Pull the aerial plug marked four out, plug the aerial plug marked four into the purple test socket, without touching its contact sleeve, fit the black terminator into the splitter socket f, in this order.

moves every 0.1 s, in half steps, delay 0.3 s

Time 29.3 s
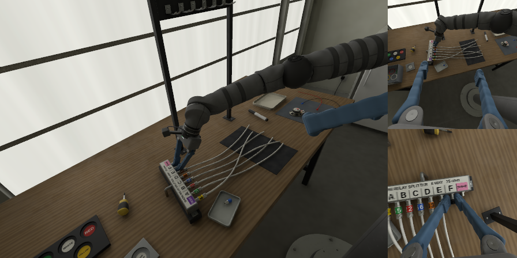C536 R471634374459590487450489586010e578555395 L555542310466570563593513535124e570549205

R499500496
R500494498 L500500500
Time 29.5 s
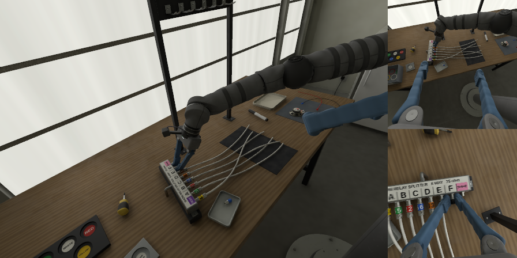C536 R470634374459590488450489586015e578555394 L556542310466570563593513535124e570549205

R502484500
R506466503
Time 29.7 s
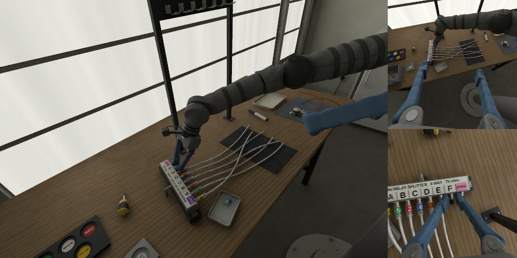C536 R470634374459590487450489586015e578555393 L556542310466570563593513535124e570549205

R513450504500502500513
R523442509501502504500 L500500500
